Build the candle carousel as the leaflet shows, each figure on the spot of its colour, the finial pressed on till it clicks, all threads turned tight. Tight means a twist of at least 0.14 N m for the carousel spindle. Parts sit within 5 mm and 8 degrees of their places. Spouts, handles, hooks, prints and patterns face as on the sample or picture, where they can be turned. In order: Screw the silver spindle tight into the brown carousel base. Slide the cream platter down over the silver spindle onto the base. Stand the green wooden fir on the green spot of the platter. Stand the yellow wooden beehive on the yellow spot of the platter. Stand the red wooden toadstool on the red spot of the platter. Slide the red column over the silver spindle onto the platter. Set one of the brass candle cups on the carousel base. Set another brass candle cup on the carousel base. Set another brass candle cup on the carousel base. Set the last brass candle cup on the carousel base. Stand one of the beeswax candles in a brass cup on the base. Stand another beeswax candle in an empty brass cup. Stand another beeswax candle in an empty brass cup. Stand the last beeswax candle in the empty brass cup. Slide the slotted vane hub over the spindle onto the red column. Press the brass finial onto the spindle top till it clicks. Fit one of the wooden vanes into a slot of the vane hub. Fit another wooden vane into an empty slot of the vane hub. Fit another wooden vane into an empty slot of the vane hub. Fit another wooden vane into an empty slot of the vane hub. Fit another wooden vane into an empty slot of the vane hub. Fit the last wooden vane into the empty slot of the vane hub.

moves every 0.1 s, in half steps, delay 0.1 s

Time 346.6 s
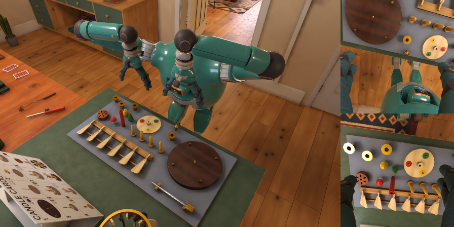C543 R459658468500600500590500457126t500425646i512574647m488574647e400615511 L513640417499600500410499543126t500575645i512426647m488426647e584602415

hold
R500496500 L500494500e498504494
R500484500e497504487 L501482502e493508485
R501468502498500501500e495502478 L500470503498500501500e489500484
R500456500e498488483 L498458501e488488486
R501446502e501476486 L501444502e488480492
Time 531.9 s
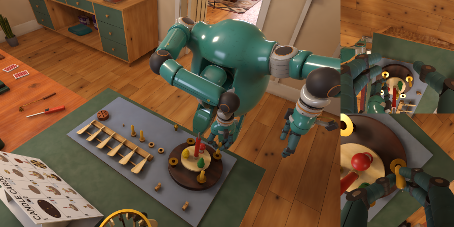C543 R549683391503600502600497508001t500492645i512511646m488508646e492616440 L590636358500600500457500410050t500534645i512467647m488467647e658596383

R497516497
R499510499501500499500
hold
hold
hold
R501506501
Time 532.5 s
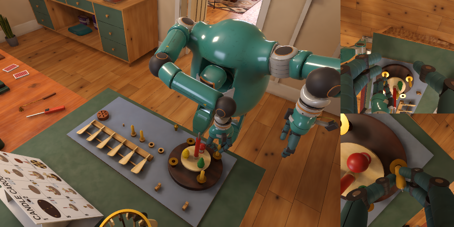C543 R548685391505600503600495508001t500492645i512511646m488508646e492618440 L590636358500600500457500410050t500534645i512467647m488467647e658596383

R501512501
R500518500
R500522500
R500528500e501508499
R500526500
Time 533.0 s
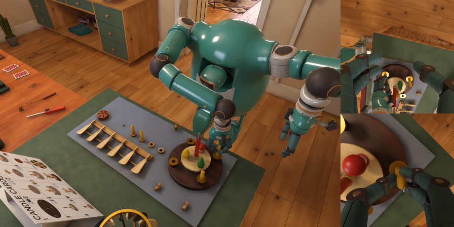C543 R549689391505600503600495508000t500493644i512511646m488507645e492619440 L590637358500600500457500410050t500534645i512467647m488467647e657596383

R500518500
R500510500
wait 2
R500504500
R500500500
Rt500505498i500495498m500498499
R500500500t500495500i500502499m500506500
Rt500489501i500507500m500511501
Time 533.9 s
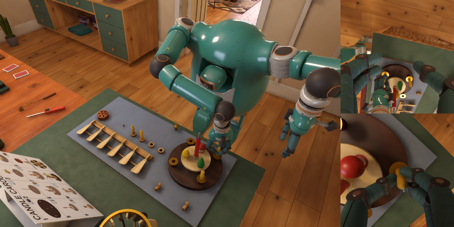C543 R548690391505600503600495508000t500492644i512512646m488507645e492619440 L590636358500600500457500410050t500534645i512467647m488467647e657596383

Rt500488502i500507501m500512502
Rt500491501i500506501m500512502
Rm500510502
Rt500499500m500509502
hold
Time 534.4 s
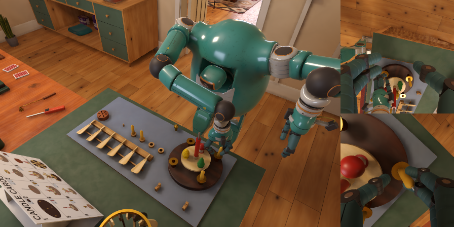C543 R548690391504600503600495508023t500480645i512521647m488518646e492619440 L590636358500600500457500410050t500534645i512467647m488467647e658596383

Ri500499500m500501500
Ri500498500m500497499
Rm500496499
hold
R500496500
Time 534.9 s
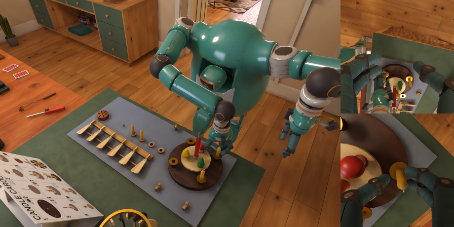C543 R548690391504600503600495508022t500480645i512519647m488520647e492619440 L590636358500600500457500410050t500534645i512467647m488467647e658596383

R500478500
R500454500
R500438500
R500430500
R500426500
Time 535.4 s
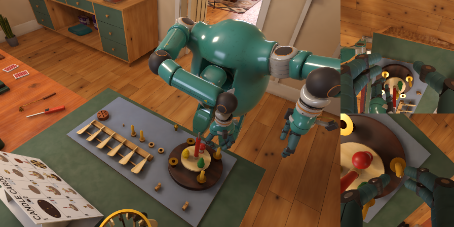C543 R548677391505600503600495508022t500480645i512519647m488519647e491613440 L590636358500600500457500410050t500534645i512467647m488467647e658596383

R497426503e497454506
R476432510
R449444520
R424472529
R408498534499500501500
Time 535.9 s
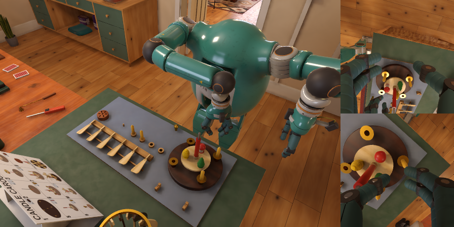C543 R538661395505600503600495508022t500480645i512519647m488519647e482604445 L590636358500600500457500410050t500534645i512467647m488467647e658596383

R406520536e420506548
R406530536500500503500e424508552
R406534536
R406534536
R407534535499500501500
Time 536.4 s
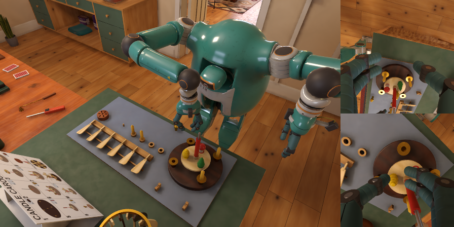C543 R512669405503600502600497508022t500480645i512519647m488519647e461608460 L590636358500600500457500410050t500534645i512467647m488467647e658596383

R408534536
R407534535500500503500e450510566
R407532535500500503500e455506566
R408532534e460510567
R407536535499500501500e463514567
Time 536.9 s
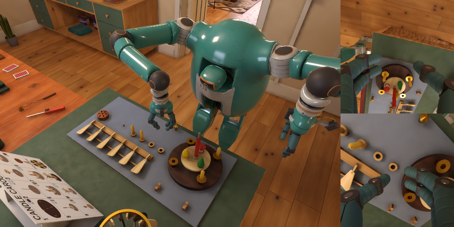C543 R487678415502600501600498508022t500480645i512519647m488519647e447612478 L590636358500600500457500410050t500534645i512467647m488467647e658596383

R408532534
R417530531499500501500
R435520523
R459514516500500503500
R480508509
